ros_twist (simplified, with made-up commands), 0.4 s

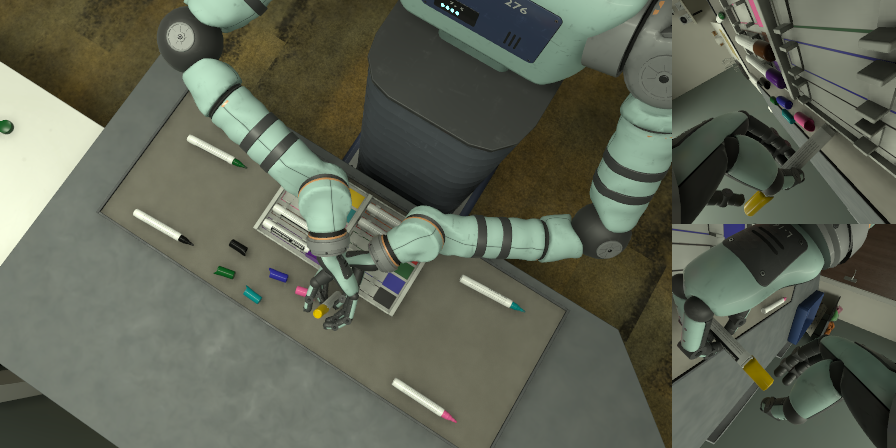R 544 21 964, 86 -7 -50, 2 100 -9, 26, tips 13 20 104, 18 59 105, 3 59 105. L 513 20 885, 92 12 -36, -9 99 10, 11, tips 13 -26 105, 17 -49 106, 4 -49 106. Base. Camera 560 63 1893, -16 -10 -98, -54 84 0

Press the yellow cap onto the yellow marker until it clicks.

right_twist: {linear: {x: -0.001, y: 0.038, z: -0.008}, angular: {x: -0.03, y: 0.08, z: 0.01}}
right_gripper: {position: 0.030}
right_thumb: {thumb_x: 0.000, thumb_y: 0.000, thumb_z: 0.000}
right_index: {index_x: 0.000, index_y: 0.000, index_z: 0.000}
right_middle: {middle_x: 0.000, middle_y: 0.000, middle_z: 0.000}
left_twist: {linear: {x: 0.000, y: 0.000, z: 0.000}, angular: {x: 0.00, y: 0.00, z: 0.00}}
left_gripper: {position: 0.000}
left_thumb: {thumb_x: 0.000, thumb_y: 0.000, thumb_z: 0.000}
left_index: {index_x: 0.000, index_y: 0.000, index_z: 0.000}
left_middle: {middle_x: 0.000, middle_y: 0.000, middle_z: 0.000}
cmd_vel: {linear: {x: 0.000, y: 0.000}, angular: {z: 0.000}}
